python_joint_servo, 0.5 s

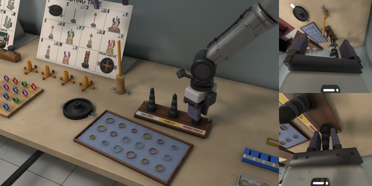R joints 20 55 -107 95 10 -38 -150, 114 -351 60, 0 0 -100, 88 -47 0, 31. L joints 23 20 -62 118 46 -102 117, 279 13 319, -20 -18 -96, 67 -74 0, 94. Torso joints 727. Base. Camera -669 -430 670, 77 27 -57, 34 -94 0
right.servo_j([0.352, 0.967, -1.866, 1.659, 0.169, -0.665, -2.614])
right.gripper.move(0.031)
left.servo_j([0.401, 0.357, -1.089, 2.062, 0.804, -1.776, 2.042])
left.gripper.move(0.094)
torso.move(0.727)
base.move(0.000, 0.000, 0.000)

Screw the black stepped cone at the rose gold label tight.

right.servo_j([0.356, 0.965, -1.868, 1.658, 0.187, -0.668, -2.617])
right.gripper.move(0.000)
